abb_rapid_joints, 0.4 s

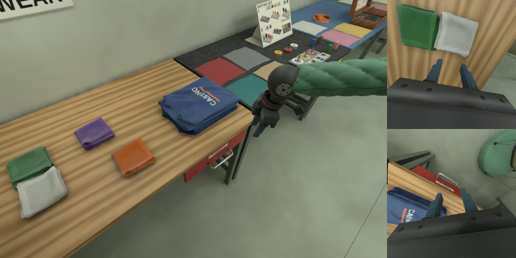R joints 103 59 -117 129 84 -65 -15, 593 -224 983, 5 13 -99, -100 9 -4, 44. L joints 105 110 -113 131 80 -86 -27, 407 605 982, 0 0 -100, -76 -65 0, 44. Torso joints 735. Base. Head 0 48. Camera 137 2 1492, 66 0 -75, 0 -100 0
T_ROB_R: MoveAbsJ [102.9,58.6,-117.0,129.3,84.3,-65.4,-15.1], vmax, fine, tool0;
T_ROB_R: g_MoveTo 43.6;
T_ROB_L: MoveAbsJ [104.5,109.8,-113.1,131.5,79.7,-86.0,-26.5], vmax, fine, tool0;
T_ROB_L: g_MoveTo 43.6;
Set_torso [735.1];
Set_base [0.0,0.0,0.0];
Set_head [-0.1,48.1];

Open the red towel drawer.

T_ROB_R: MoveAbsJ [99.7,60.8,-117.9,131.0,76.3,-59.7,-20.2], vmax, fine, tool0;
